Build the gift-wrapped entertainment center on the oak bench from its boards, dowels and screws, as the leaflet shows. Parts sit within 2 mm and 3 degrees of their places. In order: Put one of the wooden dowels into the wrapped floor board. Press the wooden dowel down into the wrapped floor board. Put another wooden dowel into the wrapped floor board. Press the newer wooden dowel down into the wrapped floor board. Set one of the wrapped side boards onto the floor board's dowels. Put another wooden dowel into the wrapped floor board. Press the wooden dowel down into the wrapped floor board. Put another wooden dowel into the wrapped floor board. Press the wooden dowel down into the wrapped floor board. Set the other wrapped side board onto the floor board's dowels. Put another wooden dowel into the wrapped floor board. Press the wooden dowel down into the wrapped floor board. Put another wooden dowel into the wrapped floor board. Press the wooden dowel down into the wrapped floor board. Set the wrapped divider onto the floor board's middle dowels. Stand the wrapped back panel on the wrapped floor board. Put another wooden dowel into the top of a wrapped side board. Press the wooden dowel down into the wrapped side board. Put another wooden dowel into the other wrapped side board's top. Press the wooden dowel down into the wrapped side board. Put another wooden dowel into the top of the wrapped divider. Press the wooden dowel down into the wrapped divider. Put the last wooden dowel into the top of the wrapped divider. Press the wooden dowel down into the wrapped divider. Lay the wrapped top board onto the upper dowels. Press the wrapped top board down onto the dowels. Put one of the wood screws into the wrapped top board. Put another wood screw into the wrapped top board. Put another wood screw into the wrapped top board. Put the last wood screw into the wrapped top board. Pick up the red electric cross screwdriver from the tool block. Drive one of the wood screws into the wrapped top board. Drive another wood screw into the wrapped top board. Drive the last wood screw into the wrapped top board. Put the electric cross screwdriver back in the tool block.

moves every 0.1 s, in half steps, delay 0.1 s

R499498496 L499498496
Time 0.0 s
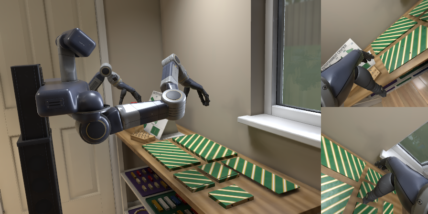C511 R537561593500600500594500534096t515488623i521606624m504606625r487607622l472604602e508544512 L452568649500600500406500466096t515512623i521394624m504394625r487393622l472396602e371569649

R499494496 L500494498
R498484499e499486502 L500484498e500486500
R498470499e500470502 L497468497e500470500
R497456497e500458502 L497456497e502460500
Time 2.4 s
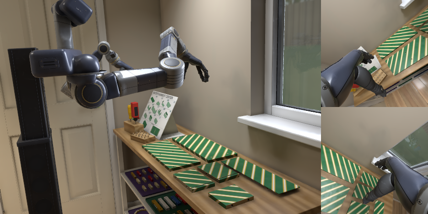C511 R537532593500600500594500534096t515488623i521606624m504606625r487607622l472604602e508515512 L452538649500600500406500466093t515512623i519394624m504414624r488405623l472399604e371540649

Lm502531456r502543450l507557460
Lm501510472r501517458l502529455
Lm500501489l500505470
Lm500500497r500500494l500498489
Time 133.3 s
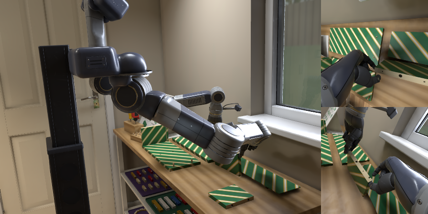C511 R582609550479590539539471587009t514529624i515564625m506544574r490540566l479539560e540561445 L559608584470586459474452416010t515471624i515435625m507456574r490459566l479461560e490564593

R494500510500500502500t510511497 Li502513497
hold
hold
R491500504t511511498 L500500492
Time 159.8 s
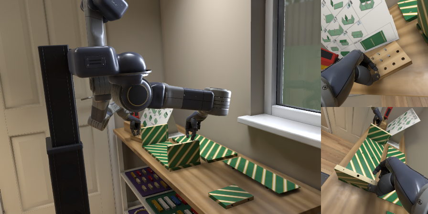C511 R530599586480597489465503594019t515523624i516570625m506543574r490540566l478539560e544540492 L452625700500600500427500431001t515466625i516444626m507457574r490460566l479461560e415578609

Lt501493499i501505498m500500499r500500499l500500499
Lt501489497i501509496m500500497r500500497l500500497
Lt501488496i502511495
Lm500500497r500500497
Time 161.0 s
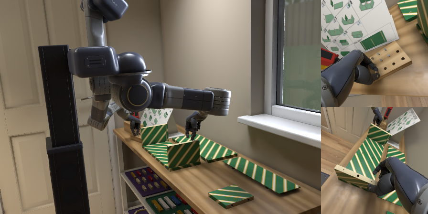C511 R530599586480597489465503594019t515523624i516570625m506543574r490540566l478539560e544540491 L452625700500600499427500431000t514464625i517446626m507456566r490460559l479460553e414577609

L503458493t501494498i500507498m500499498r500499499
L520438479497496507500t501495498i500505498m500499500r499499500l500499500
L540424460493492514500i501506498m500500502r499499501l500500502
L552424449492490516500m500500503r500500502
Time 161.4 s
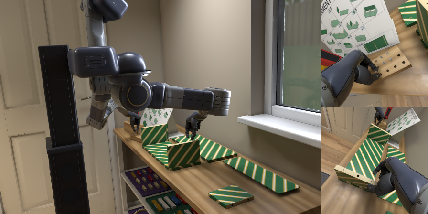C511 R530599586480597489465503594019t515523624i516570625m506543574r490540566l478539560e544540491 L454616699498600499428498430000t514464624i516446626m507456563r490458557l478459551e413577610

L554432442492490516500t501492498i501507497r500500501
L555438438492492516500t502491498i502508497m499500500l501500500e510486518
L556446433491492514500t502490498i502509497m500500498r500499498l500499499e513486520
L557456427493492512500t502489497i502511496l500499498e520492516
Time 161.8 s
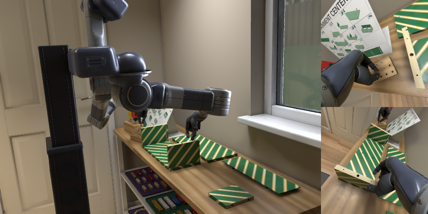C511 R530599586480597489465503594019t515523624i516570625m506543574r490540566l478539560e544540491 L465601686486599493434485426000t515464624i516446625m507456566r490458559l478459553e414575612

L557464421494494510500i501512495m500499498r500499498e525498510
L554474417494496508500e526502506
L554484415496496507500t502489496i502511496e527506502
L554496415497498505500m500500499e528512495
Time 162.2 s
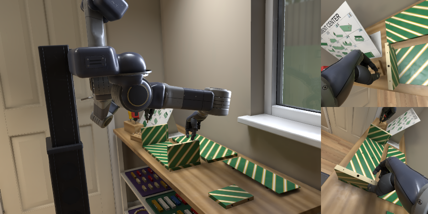C511 R530599586480597489465503594019t515523624i516570625m506543574r490540566l478539560e544540491 L477593670479597488440477424000t515464625i516446625m506455563r490457556l478458551e419575614

L551506414e526518488
L551516414500502498500e524526478
L550526416501504496500e519532469
L547538419504506493500e513538458
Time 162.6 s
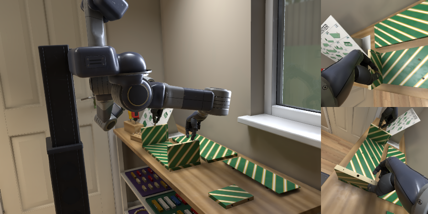C511 R530599586480597489465503594019t515523624i516570625m506543574r490540566l478539560e544540492 L489595651478597487441476423000t515463624i517446626m506455563r490457556l478458551e424579610

L544548424505506488500t502491497i501511496e505544443
L540558433506508484500t501495499i500507498e497548427
L537566440510512481500t501496499i500506498m500501502r500500501l501501501
L534574451511514479500t501495499m500501503r500501502l501501502
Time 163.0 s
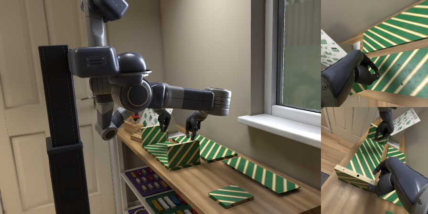C511 R530599586480597489465503594019t515523624i516570625m506543574r490540566l478539560e544540492 L499605635485599492435484426000t515464624i517446626m506455563r490457556l478458551e425589598

L530576462513514476500m500501503
L520556479508510484500t501493498m500500502
L506532492t501492498i501507498
L500516498t501493498i501506498
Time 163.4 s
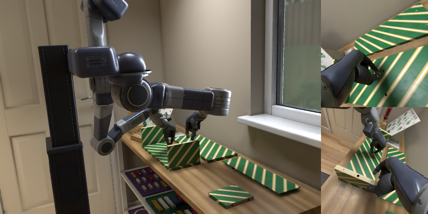C511 R530599586480597489465503594019t515523624i516570625m506543574r490540566l478539560e544540492 L506621628499600500427500431000t515465625i516446626m506456566r490458558l479459553e425598572

Lt501494498i501506498
Lr500500501
Ll500500501
Lm500500501
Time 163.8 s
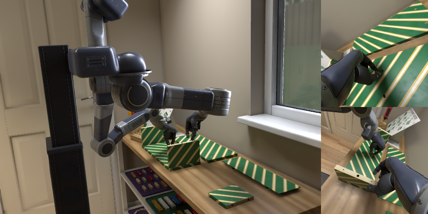C511 R530599586480597489465503594019t515523624i516570625m506543574r490540566l478539560e544540492 L506623628500600500427500432000t515464624i516446626m506456566r490458559l479459553e426598570

hold
L496498499
L496500499
hold
hold
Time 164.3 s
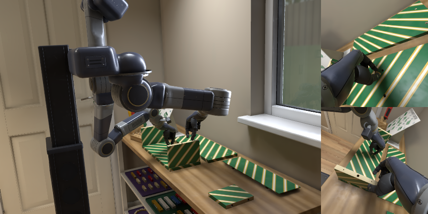C511 R530599586480597489465503594019t515523624i516570625m506543574r490540566l478539560e544540492 L506623628500600500427500432000t515464624i516446626m506456567r490458559l478459554e426599569

L498498499
hold
L504498499501500498500
L518498498501500496500
L520500497501500496500
L510504498
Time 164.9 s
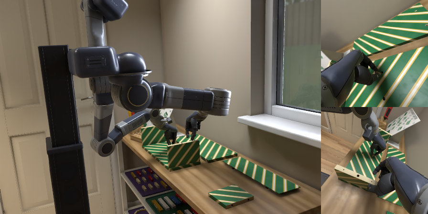C511 R530599586480597489465503594019t515523624i516570625m506543574r490540566l478539560e544540492 L508623628502600501427502432000t515464624i516446626m506456567r490458559l478459554e426598570

L501508498
L500508498
L498506499
L497504497
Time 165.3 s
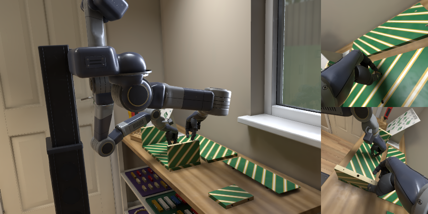C511 R530599586480597489465503594019t515523624i516570625m506543574r490540566l478539560e544540492 L509625628502600501427502432000t515464624i516446626m506456567r490458559l478459554e426598570

L499502496
L500502498
L498502499
L498504499
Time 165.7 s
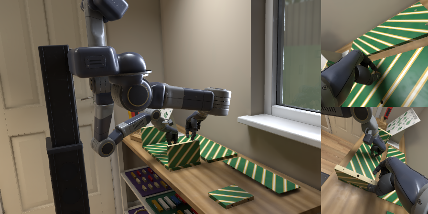C511 R530599586480597489465503594019t515523624i516570625m506543574r490540566l478539560e544540492 L509626628502600501427502432000t515464624i516446626m506456567r490458559l478459554e426599569

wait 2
L498500499
hold
Lm500500499
Lt500497499i500503499
Lt500501500i500501500m500500501
Lt500502500i500499500m500500501
Lt500503500i500497500
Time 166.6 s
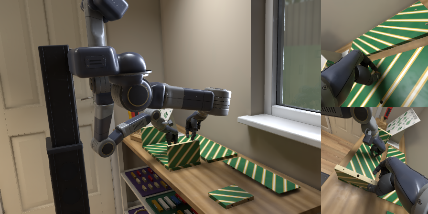C511 R530599586480597489465503594019t515523624i516570625m506543574r490540566l478539560e544540492 L509626628502600501427502432000t515465624i516445626m506456567r490458559l478459554e426599569

Lt500504500i500496500
Li499493500m500500501r500501502l500500501
Lt500501500m500500502r500502503l500500502
Lm500500502r500501505
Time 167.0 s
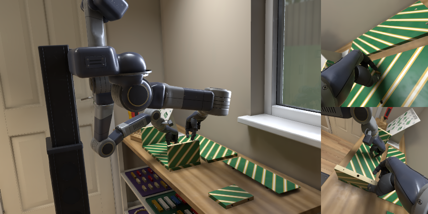C511 R530599586480597489465503594019t515523624i516570625m506543574r490540566l478539560e544540492 L509626628502600501427502432007t515469624i516440626m506456568r490459561l478459555e426599569

Lm500500502l500500502
Lm500500502r500500502
Lm500500502r500500502l500500502
Lm500500502
Lm500500502l501502502
hold
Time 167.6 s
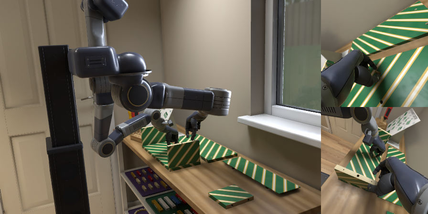C511 R530599586480597489465503594019t515523624i516570625m506543574r490540566l478539560e544540492 L509626628502600501427502432007t515469624i515437626m507456572r490460566l478460558e426599569

Lm500500501l500501501
L500490498m500501501l500500501
L500476498
L502472501500498502500
L511482510499498504500
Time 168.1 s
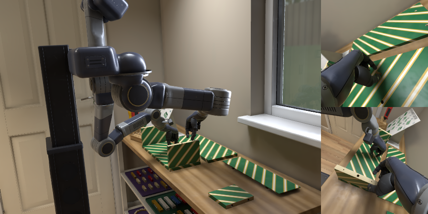C511 R530599586480597489465503594019t515523624i516570625m506543574r490540566l478539560e544540492 L509624628502600501427502432007t515469624i515437626m507456574r490460566l478461560e426598571

L513492513
L508500506
L500506500
L499512496
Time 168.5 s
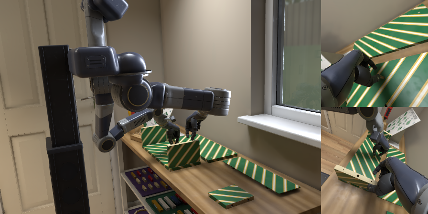C511 R530599586480597489465503594019t515523624i516570625m506543574r490540566l478539560e544540492 L511622630500600500428500431007t515469624i515437626m507457574r490460566l478461560e425596580

L499514496
L500518498
L500522498
L500524498
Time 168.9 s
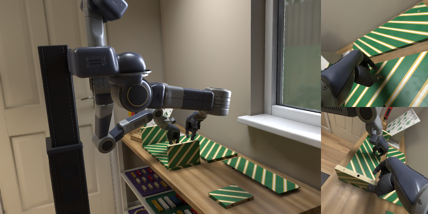C511 R530599586480597489465503594019t515523624i516570625m506543574r490540566l478539560e544540492 L511624630501600501428501431006t514468624i515437626m507457574r490460566l478461560e425597578

L498524499t501501501
L498524500t502501501
hold
L500522500
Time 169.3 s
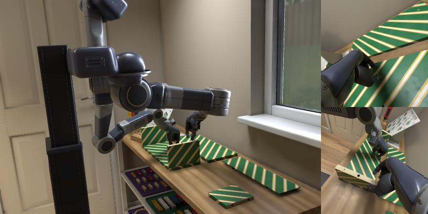C511 R530599585480597489465503594019t515523624i516570625m506543574r490540566l478539560e544540492 L511625630501600501428501431006t514468624i515437626m507457574r490460566l478461560e426597577

Lt502502501
hold
hold
L498504499
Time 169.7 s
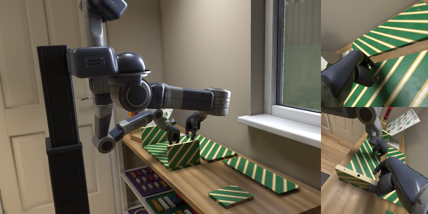C511 R530599586480597489465503594019t515523624i516570625m506543574r490540566l478539560e544540492 L511625630500600501428501431006t514468624i515437626m507457574r490460566l478461560e426597578

L498488499
L500474500t502503502
L494460501t500501500e496492528
L474444521502498500500t499499500e488486538
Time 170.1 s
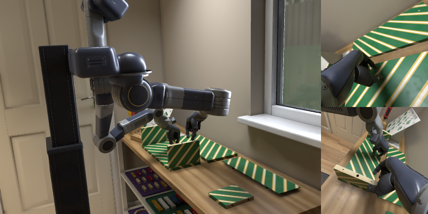C511 R530600586480597489465503594019t515523624i516570625m506543574r490540566l478539560e544540492 L512623631500600500428500431008t516470625i515437626m507457574r490460566l478461560e426597579

L455432544502496500500t499499499
L446432560500494498500
L443438565500492498500
L442444569500490500500
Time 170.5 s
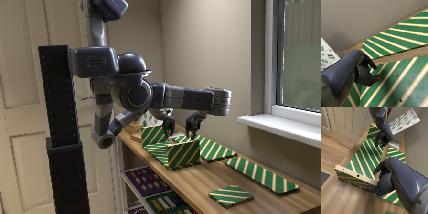C511 R530599586480597489465503594019t515523624i516570625m506543574r490540566l478539560e544540492 L504610639501600501430501429007t515469625i515437626m507457574r490460566l478461560e423593588

L443450573502490500500e477470549
L442460575502488500500
L439470580500486500500
L440482584500486500500
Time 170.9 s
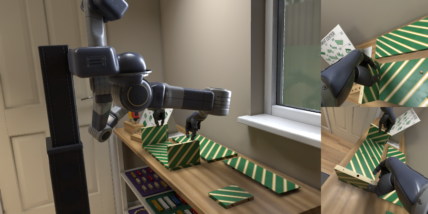C511 R530599586480597489465503594019t515523624i516570625m506543574r490540566l478539560e544540492 L491599656501600501436502423007t515469624i515437626m507457574r490460566l478461560e418588597

L440494584500484500500e484476526
L442508584500482500500e485480522
L442518584502482500500e490484519
L443528581502480500500e494486516
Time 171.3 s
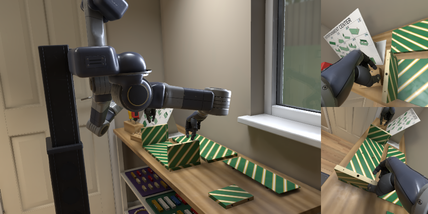C511 R530599586480597489465503594019t515523624i516570625m506543574r490540566l478539560e544540492 L478598675501600500445501416007t515469624i515437626m507457574r490460566l478461560e414582603

L444538577500478500500
L445548573500478502500
L447556570502480501500
L450564565500480502500
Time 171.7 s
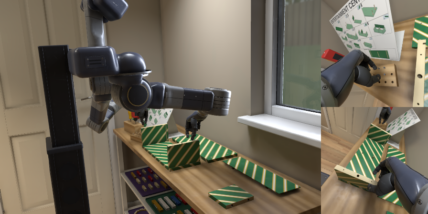C511 R530599586480597489465503594019t515523624i516570625m506543574r490540566l478539560e544540491 L466606693501600500459500409007t515469624i515437626m507457574r490460566l478461560e414579607

L454562558500480502500
L473546533502486501500
L492526508
L499510496
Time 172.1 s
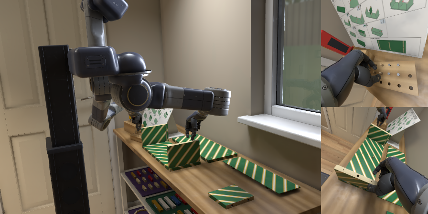C511 R530599586480597489465503594019t515523624i516570625m506543574r490540566l478539560e544540491 L457619705500600500472500404007t515469624i515437626m507457574r490460566l478461560e416578610

L501502496
hold
hold
hold
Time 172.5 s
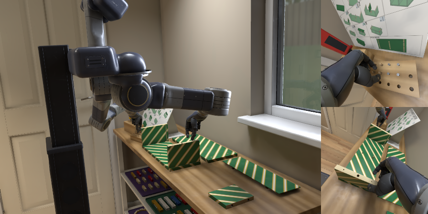C511 R530599586480597489465503594019t515523624i516570625m506543574r490540566l478539560e544540491 L457620705500600500472500404007t515469624i515437626m507457574r490460566l478461560e416578609

hold
L501496496
hold
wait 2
L500512498
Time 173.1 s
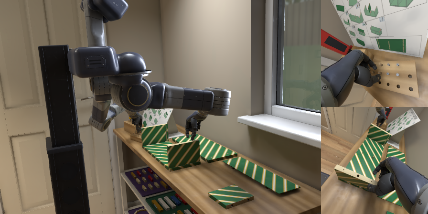C511 R530599586480597489465503594019t515523624i516570625m506543574r490540566l478539560e544540491 L457620705500600500472500404007t515469624i515437626m507457574r490460566l478461560e417578609

L501526498e501498504
L501524498500502498500e501498504
L498514499
L500506498500500500500
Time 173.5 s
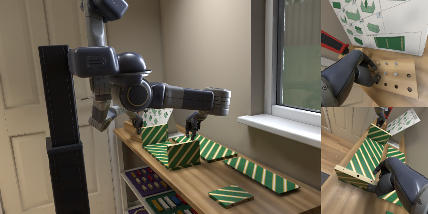C511 R530599586480597489465503594019t515523624i516570625m506543574r490540566l478539560e544540491 L457625705500600500471500404007t515469624i515437626m507457574r490460566l478461560e416578609

hold
hold
Li500500499
Lt500496500i501506500
Lt500495500
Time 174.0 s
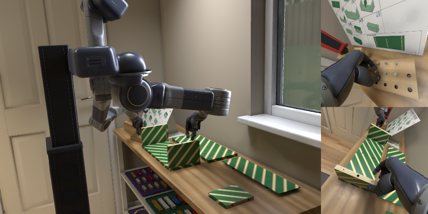C511 R530599586480597489465503594019t515523624i516570625m506543574r490540566l478539560e544540491 L457625705500600500471500404007t515469624i515438625m507457574r490460566l478461560e417579609

hold
Lt500495500i501508499
Lt500496500i501507499
hold
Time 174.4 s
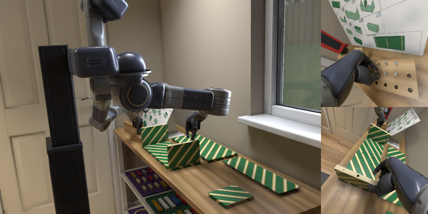C511 R530599586480597489465503594019t515523624i516570625m506543574r490540566l478539560e544540492 L457625705500600500471500404000t515464625i516444626m507457574r490460566l478461560e417578609

Lt500496498i501505498r500500499l500500499
Lt500491497i501509497m500500497r500500497l501500497
Lt501488495i502511495
Lt501489496m500500497r500500497l501499497
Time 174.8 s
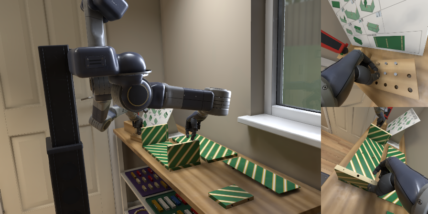C511 R530599586480597489465503594019t515523624i516570625m506543574r490540566l478539560e544540491 L457625705500600500471500404000t515463624i516445626m507457572r490460564l479461558e417578609

Lt502489497i502512496m500500497r500500497l501500497
Lm500500497r500500497l500500498
Lm500500497r500500497l500500498
hold
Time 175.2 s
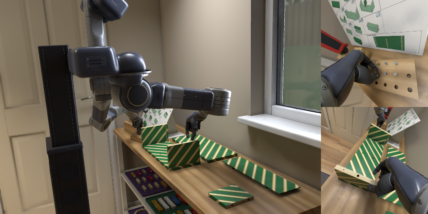C511 R530599586480597489465503594019t515523624i516570625m506543574r490540566l478539560e544540491 L457625705500600500471500404000t515463624i516445626m507457568r490460561l479461555e417579609

Lt502488496m500500497r500499497l500499498
hold
hold
Lm500499498r499499498l500499498
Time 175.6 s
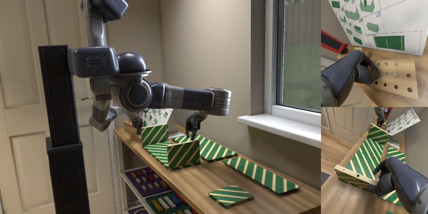C511 R530599586480597489465503594019t515523624i516570625m506543574r490540566l478539560e544540492 L457625705500600500471500404000t515463624i516446626m507456565r491459558l479460553e417579609

hold
hold
Lm500499499r500498499
hold
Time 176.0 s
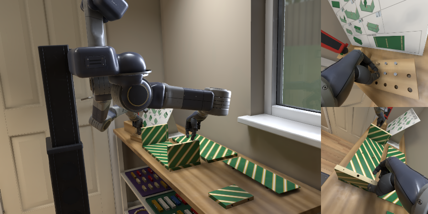C511 R530599586480597489465503594019t515523624i516570625m506543574r490540566l478539560e544540492 L457625705500600500471500404000t515463624i516446626m507455564r490458556l478459551e417579609

hold
hold
L497492497
L497484497
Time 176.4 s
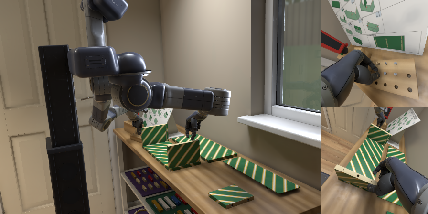C511 R530599586480597489465503594019t515523624i516570625m506543574r490540566l478539560e544540492 L457625705500600500471500404000t515463624i516445626m507455563r490457556l478459551e417579609

L500470498t502490497i502510497
L499460496t502494498i501506498
L503452485504496499500t501495498i500505498m500501501r500501502l500500501
L508448473507494496500m500501502l501501502
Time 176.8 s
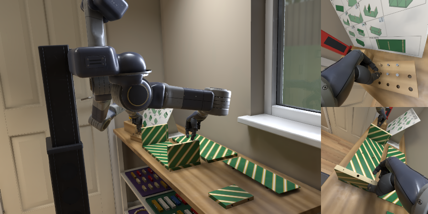C511 R530599586480597489465503594019t515523624i516570625m506543574r490540566l478539560e544540491 L457619705500600500472500404000t516463624i517445626m507455563r490457556l478459551e416578609

L511450469509492496500t501494498i501506498m500501503r500501503
L511446467511492495500t501493498i501507498r500500501
L516436453513490495500t501492498i501509497m499500500e493520471
L518424436515488494500t501491497m500500498r500499499l500499499
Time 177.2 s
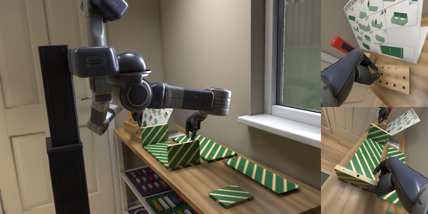C511 R530599586480597489465503594019t515523624i516570625m506543574r490540566l478539560e544540491 L460607698503600509478509403000t516463624i516445626m507456566r490458558l479460553e415582604

L521422425515488494500t501489497i502511496r500499498
L524428418513490495500t501488496i502512496m500499498
L527438413509492496500l500499499
L528448409507492496500e512518472
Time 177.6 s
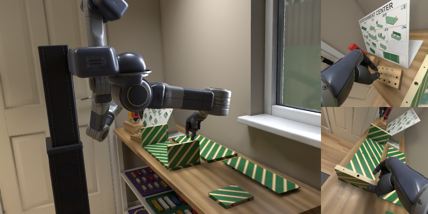C511 R530599586480597489465503594019t515523624i516570625m506543574r490540566l478539560e544540491 L465591682507598520487521403000t516462624i516445626m506455564r490457557l478459552e416588596

L532462402m500500499e514518472
L534478399502498500500e519520469
L536496399498502500500e521520460
L536514399495504503500e524522453
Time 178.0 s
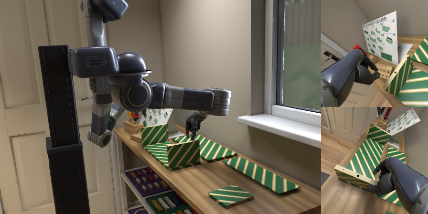C511 R530599586480597489465503594019t515523624i516570625m506543574r490540566l478539560e544540492 L472584662508597524491525404000t515462624i516445626m506455563r490457556l478458551e419593588

L537534405491506504500e525522443
L539548413487510505500
L539560421485512506500
L538568427485512506500t502491497i502510496r499500499
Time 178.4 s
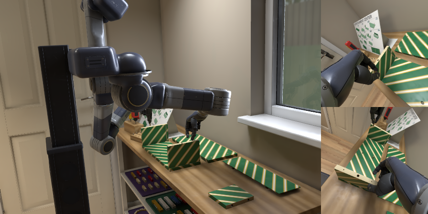C511 R530599586480597489465503594019t515523624i516570625m506543574r490540566l478539560e544540492 L480592642506598517485518403000t515462624i516445626m506455563r490457556l478458551e425598574

L536576434485512506500t501494498i501506497
L533582439485512506500t501495499i501505498m500501502r500501501l501501501e542496391
L532586445485512506500m500501503r500501502l501501502e532490410
L530584454487512505500m500501503r500501503e520488436
